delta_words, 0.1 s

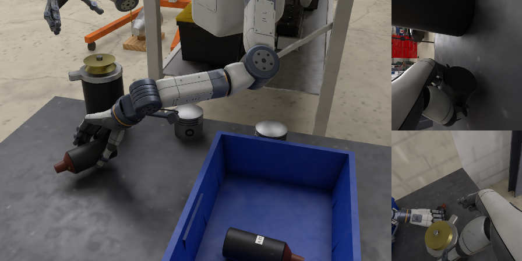R -294 343 1033, 56 59 -58, -77 10 -63, 96, tips 15 -12 123, 21 106 124, 4 106 125, -13 107 122, -28 104 102. L -231 589 778, -44 84 -33, 54 -5 -84, 42, tips 17 -23 124, 21 -78 125, 4 -83 125, -12 -83 122, -27 -84 110. Camera 627, 0 55 83, 100 0 0

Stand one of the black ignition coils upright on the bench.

R right 0 L right 9 up 2 away 1 ccw 9 close 15t498460484i499525494m500515497r501508499l500501500
